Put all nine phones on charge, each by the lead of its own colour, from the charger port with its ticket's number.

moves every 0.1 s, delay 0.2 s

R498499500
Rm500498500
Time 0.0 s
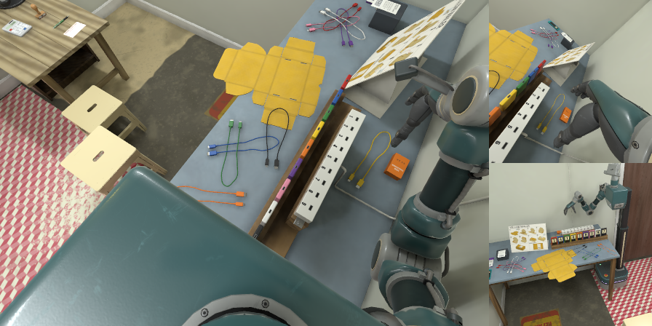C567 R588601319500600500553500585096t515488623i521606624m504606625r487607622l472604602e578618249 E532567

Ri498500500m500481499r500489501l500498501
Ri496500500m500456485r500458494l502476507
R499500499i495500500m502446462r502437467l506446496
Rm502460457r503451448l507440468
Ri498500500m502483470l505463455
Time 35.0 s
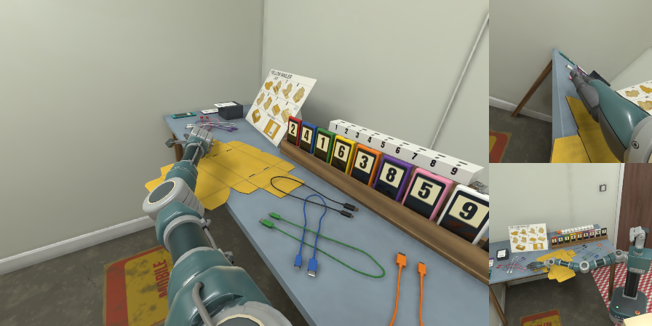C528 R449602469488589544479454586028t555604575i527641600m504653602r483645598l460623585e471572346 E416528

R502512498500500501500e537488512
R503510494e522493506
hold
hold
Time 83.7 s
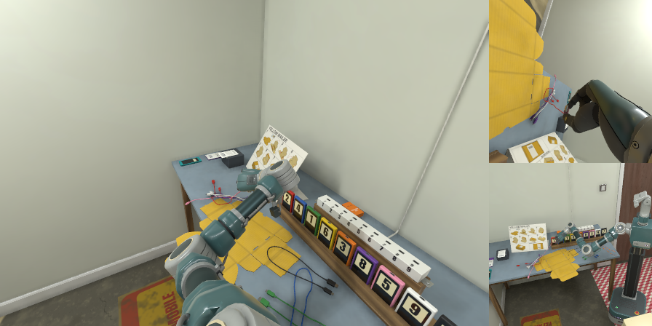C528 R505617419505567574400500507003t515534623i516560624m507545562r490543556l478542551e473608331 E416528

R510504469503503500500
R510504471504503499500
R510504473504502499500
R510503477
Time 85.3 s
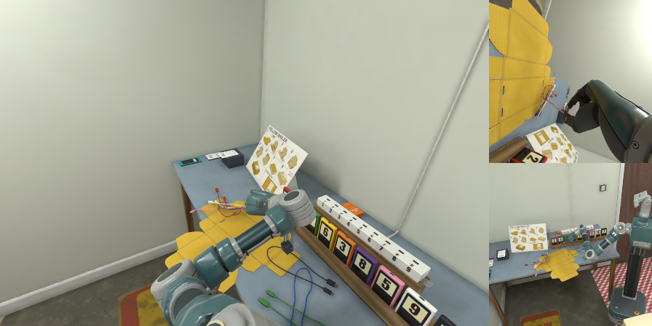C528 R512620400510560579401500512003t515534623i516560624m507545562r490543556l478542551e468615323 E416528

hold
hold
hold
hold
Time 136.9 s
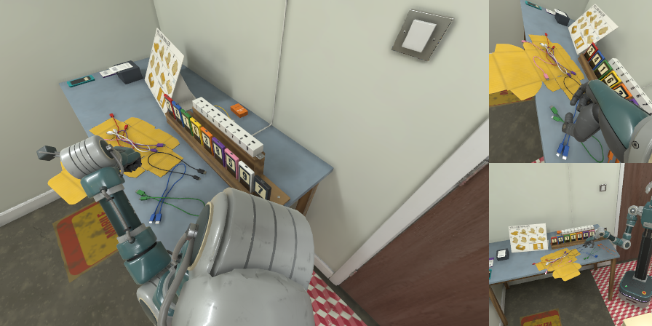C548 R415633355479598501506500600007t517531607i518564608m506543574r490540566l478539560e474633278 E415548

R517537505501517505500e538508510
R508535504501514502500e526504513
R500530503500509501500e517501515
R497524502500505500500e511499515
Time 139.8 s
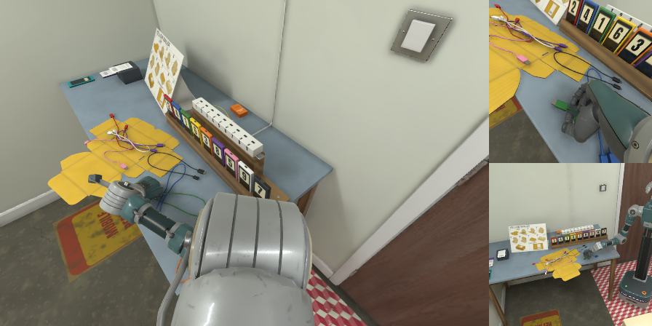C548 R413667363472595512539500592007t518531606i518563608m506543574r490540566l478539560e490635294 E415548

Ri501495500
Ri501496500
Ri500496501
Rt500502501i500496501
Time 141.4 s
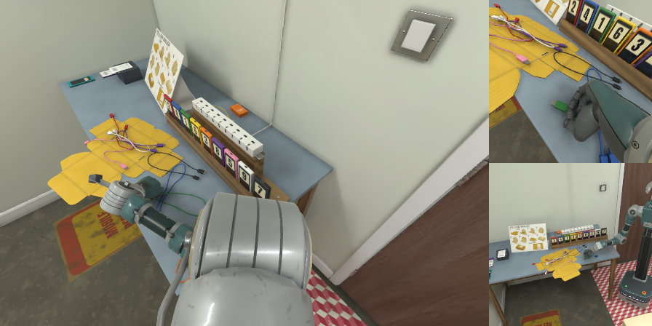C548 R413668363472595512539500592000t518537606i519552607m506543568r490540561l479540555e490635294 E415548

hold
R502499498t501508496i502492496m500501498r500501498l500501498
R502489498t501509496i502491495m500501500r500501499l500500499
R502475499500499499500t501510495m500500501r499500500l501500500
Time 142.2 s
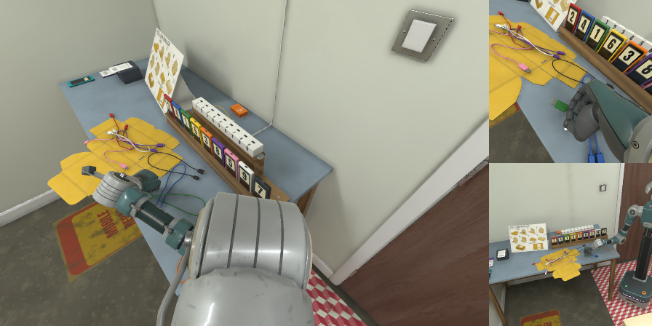C548 R414653363475596510536500593000t518537606i519551608m506544566r490542558l479541553e488634298 E415548

R500437504495487483500t502514492
R500436504496487482500i503487491e466473532
R500437503497488483500t502515491e447477501
R500439503497488483500t501513493i502488492m500500499l500500499e431477477
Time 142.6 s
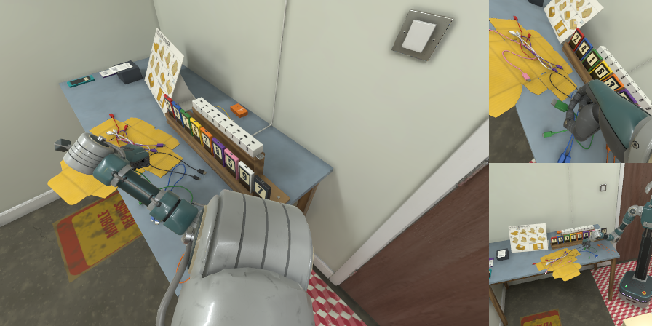C548 R415628364497600501520499598000t518538606i519552608m506545564r490542557l478542552e477624311 E415548

R499440501497487482500r500501499e431470474
R500439503499487481500t502515492i503486491e442463486
R501438505501488482500t502517490i503484489e454459495
R500439505501487482500t502518488i503483487e462458500
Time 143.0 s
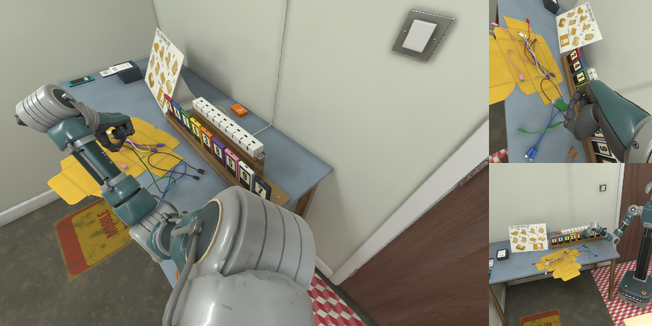C548 R416602366522598499502500600000t518538607i520552608m506545563r490543556l478542551e451612303 E415548

R499438504502487482500t503519488e465456497
R499439504503487482500t503519487i504482486e465455490
R498439505503487482500t503520487m500500501r500500501e467453486
R498439507504487482500t503520486i504481485l501500501e473453489
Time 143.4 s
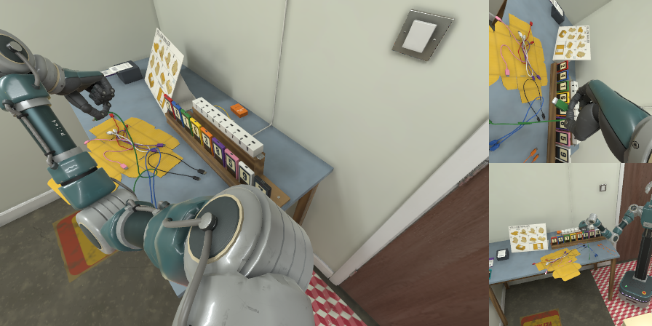C548 R416580368542590506487500599000t517538607i519552609m506545563r490543556l478542551e439599302 E415548

R498440510505487482500i504481484e482457498
R496444514506488483500t503521485e487459502
R491453525507488483500i505480483r500500499e493464508
R485464535507487483500t504522484i505479483m500500499l500500499e500471516
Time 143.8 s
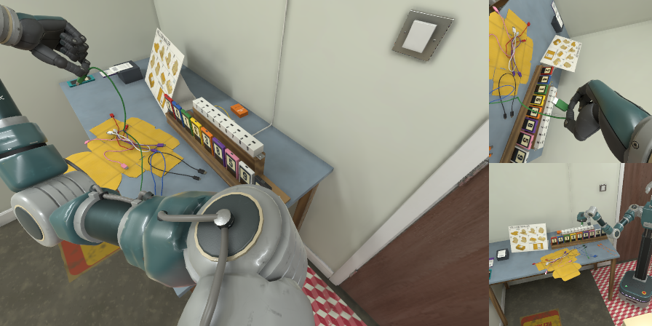C548 R416555373562576520469500595000t517538607i519552609m506545564r490543557l479542552e428580298 E415548

R480478545508487484500e505477524
R478488550508487485500e510482530
R478493549509487486500e512486530
R480494546509488487500
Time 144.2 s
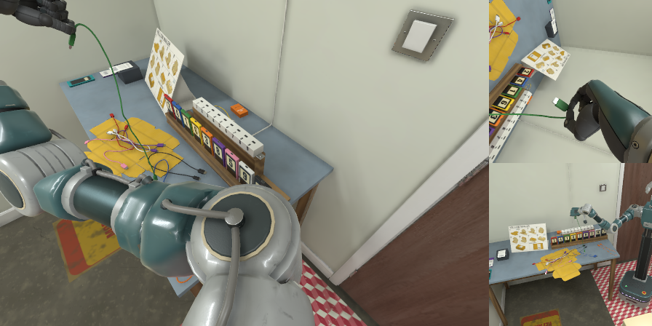C548 R407540393573555541450501587000t517538607i519551609m506545563r490543556l478542551e428565307 E415548

R482495539508490490500
R486495533507491492500
R489496526506493494500
R492498520505494495500
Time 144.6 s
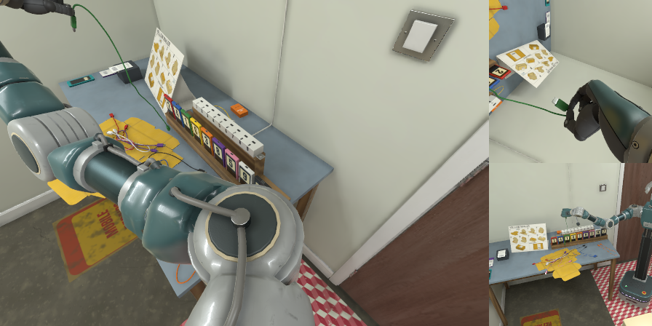C548 R400537408574539555440501580000t517538607i519551609m506545563r490543556l478542551e431559314 E415548

R496499511
Rt503521485i505480484
R502499498t503517489i504484488m500501499r500501499l500501499
Rt502513492i503488491m500501498r499501498
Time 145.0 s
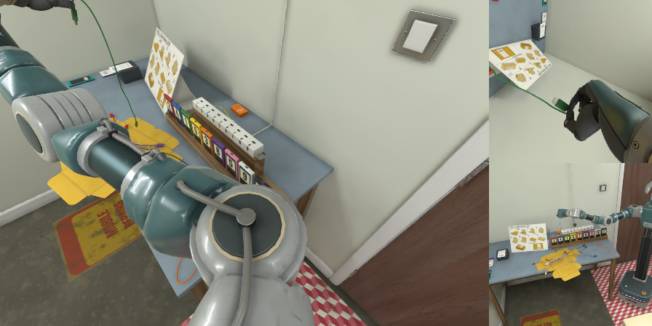C548 R396536416572531562435501576000t517538607i519551609m506545563r490543556l478542551e434553319 E415548

Rt502512493i503489492
Rm500499500r499500500
Rm500500501r500500501l500499501
hold
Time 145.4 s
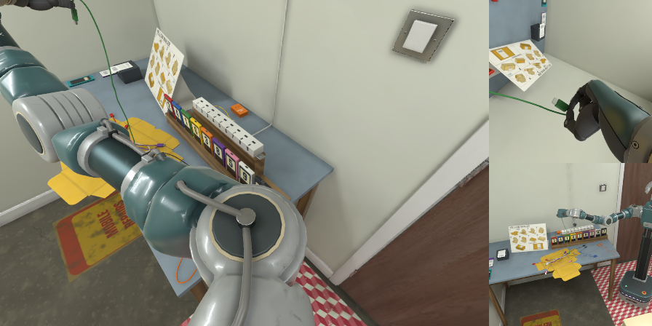C548 R396536416572531562435500576000t517538607i519552609m507546561r489544555l478543550e433553319 E415548

hold
hold
hold
hold
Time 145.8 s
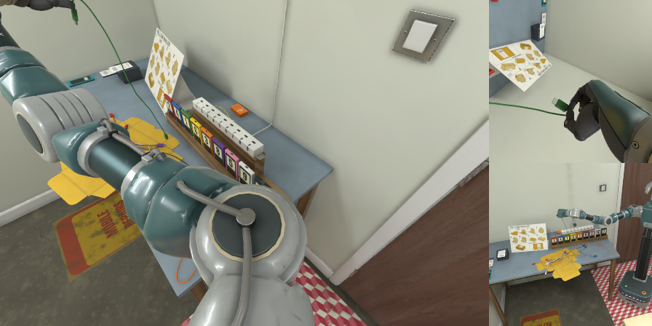C548 R396536416572531562435500576000t517538607i519552609m507546562r490544556l477542551e433553319 E415548

hold
hold
hold
hold
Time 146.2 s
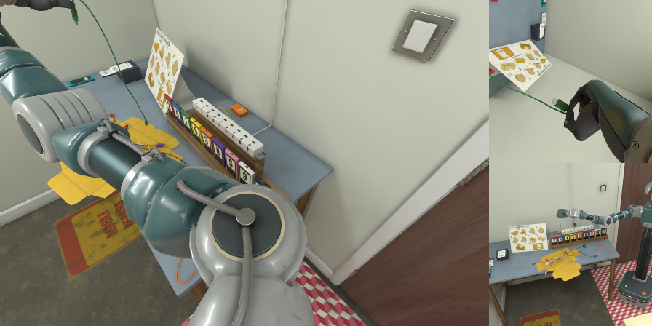C548 R396536416572531562435500576000t517538607i519552609m507546562r490544556l477542551e433553319 E415548

hold
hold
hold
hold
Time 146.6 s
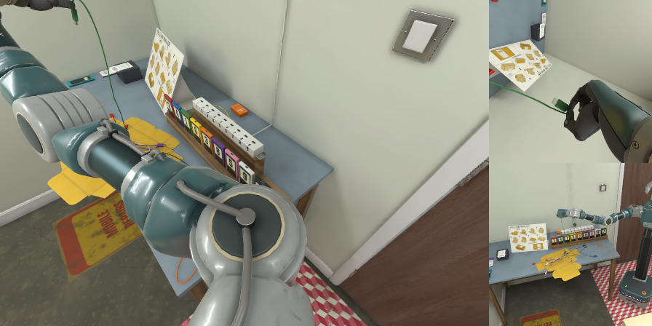C548 R396536416572531562435500576000t517538607i519552609m507546562r490544556l477542551e433553319 E415548

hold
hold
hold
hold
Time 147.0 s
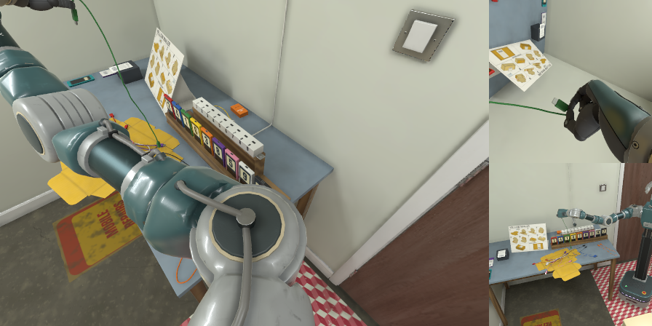C548 R396536416572531562435500576000t517538607i519552609m507546562r490544556l477542551e433553319 E415548

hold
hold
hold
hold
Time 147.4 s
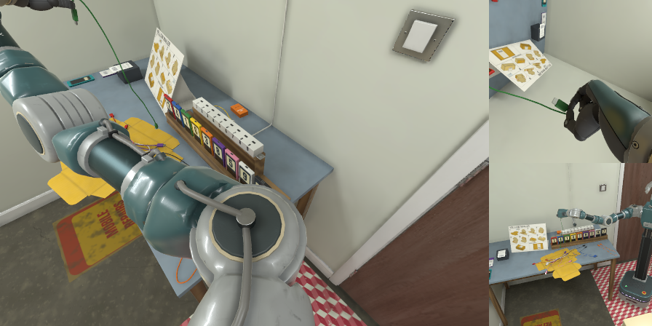C548 R396536416572531562435500576000t517538607i519552609m507546562r490544556l477542551e433553319 E415548

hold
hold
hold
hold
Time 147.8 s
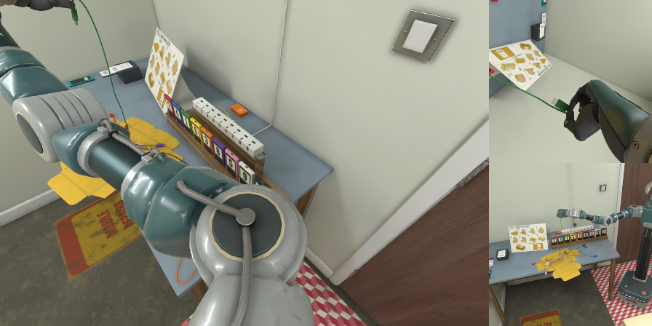C548 R396536416572531562435500576000t517538607i519552609m507546562r490544556l477542551e433553319 E415548

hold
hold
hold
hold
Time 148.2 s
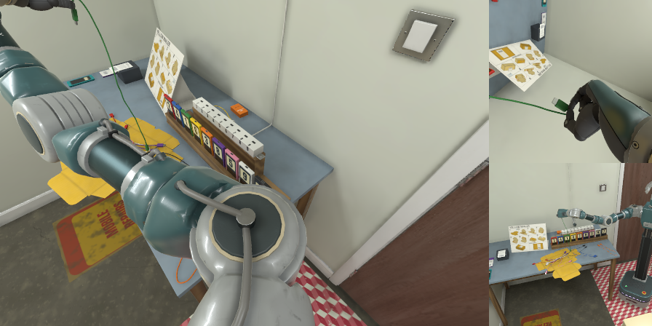C548 R396536416572531562435500576000t517538607i519552609m507546562r490544556l477542551e433553319 E415548

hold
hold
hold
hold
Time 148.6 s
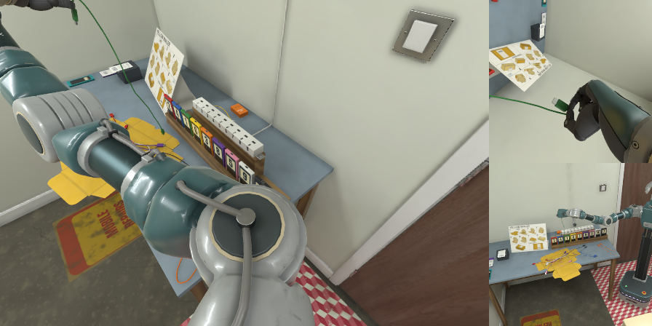C548 R396536416572531562435500576000t517538607i519552609m507546562r490544556l477542551e433553319 E415548

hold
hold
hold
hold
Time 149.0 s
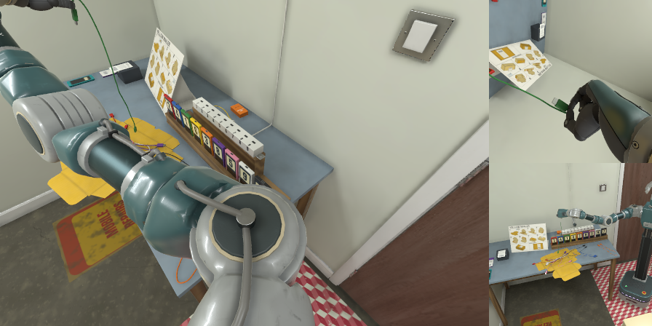C548 R396536416572531562435500576000t517538607i519552609m507546562r490544556l477542551e433553319 E415548

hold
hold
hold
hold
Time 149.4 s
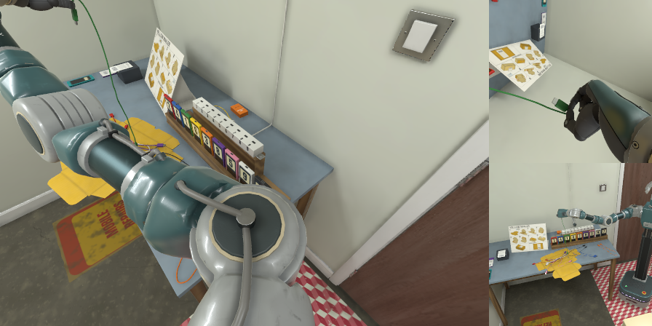C548 R396536416572531562435500576000t517538607i519552609m507546562r490544556l477542551e433553319 E415548

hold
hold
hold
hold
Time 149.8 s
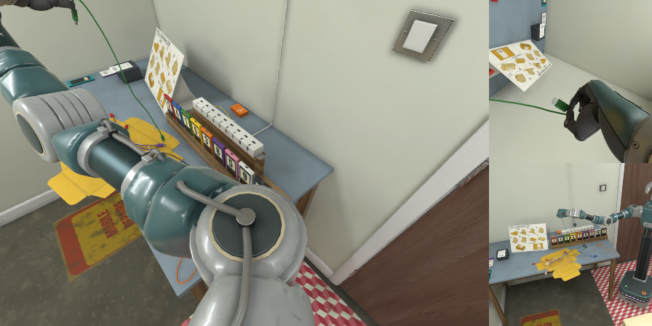C548 R396536416572531562435500576000t517538607i519552609m507546562r490544556l477542551e433553319 E415548

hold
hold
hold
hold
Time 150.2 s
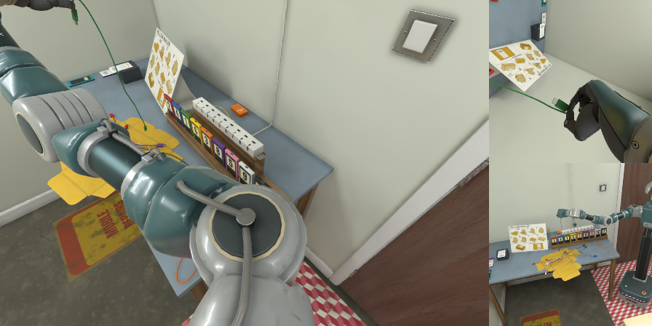C548 R396536416572531562435500576000t517538607i519552609m507546562r490544556l477542551e433553319 E415548

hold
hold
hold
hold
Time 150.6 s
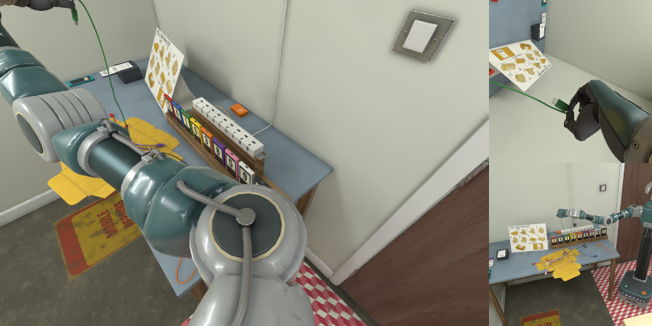C548 R396536416572531562435500576000t517538607i519552609m507546562r490544556l477542551e433553319 E415548

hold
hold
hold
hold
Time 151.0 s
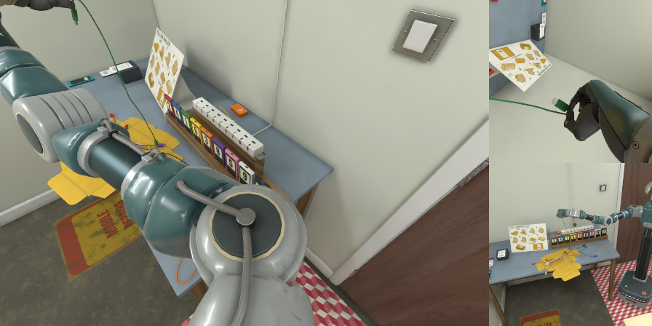C548 R396536416572531562435500576000t517538607i519552609m507546562r490544556l477542551e433553319 E415548

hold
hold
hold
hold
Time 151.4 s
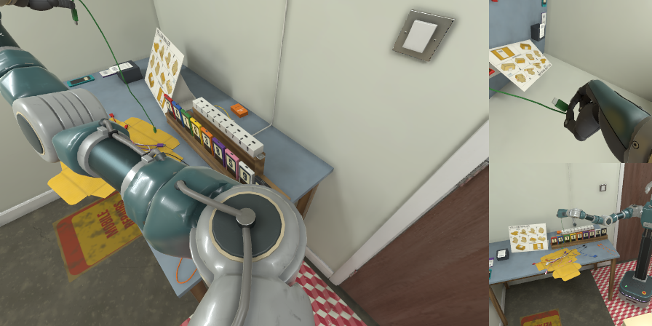C548 R396536416572531562435500576000t517538607i519552609m507546562r490544556l477542551e433553319 E415548

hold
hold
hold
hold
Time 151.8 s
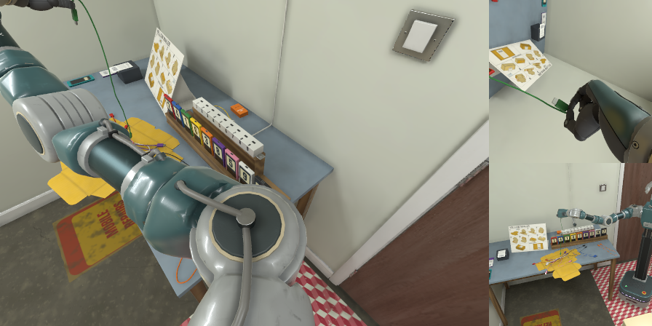C548 R396536416572531562435500576000t517538607i519552609m507546562r490544556l477542551e433553319 E415548

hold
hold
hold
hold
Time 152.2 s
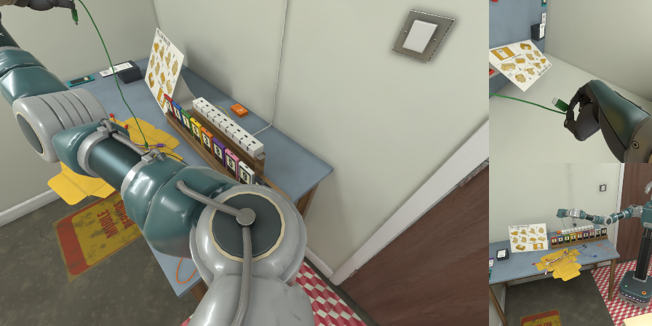C548 R396536416572531562435500576000t517538607i519552609m507546562r490544556l477542551e433553319 E415548

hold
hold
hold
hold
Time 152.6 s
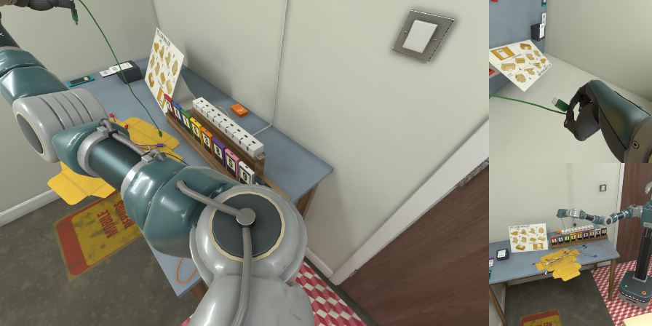C548 R396536416572531562435500576000t517538607i519552609m507546562r490544556l477542551e433553319 E415548

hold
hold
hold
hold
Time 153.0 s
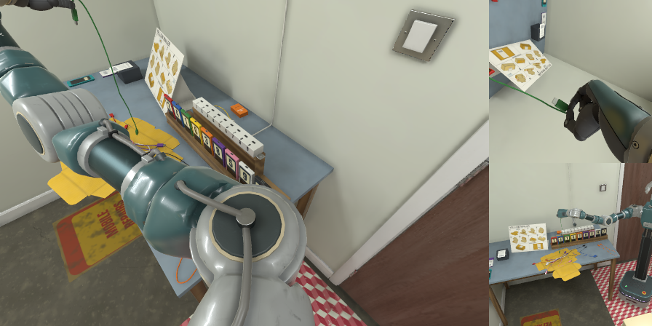C548 R396536416572531562435500576000t517538607i519552609m507546562r490544556l477542551e433553319 E415548

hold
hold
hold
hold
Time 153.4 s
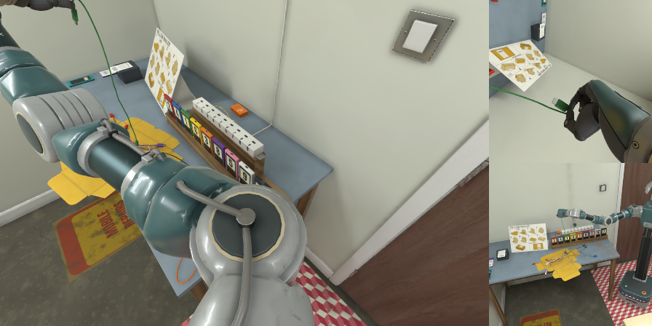C548 R396536416572531562435500576000t517538607i519552609m507546562r490544556l477542551e433553319 E415548

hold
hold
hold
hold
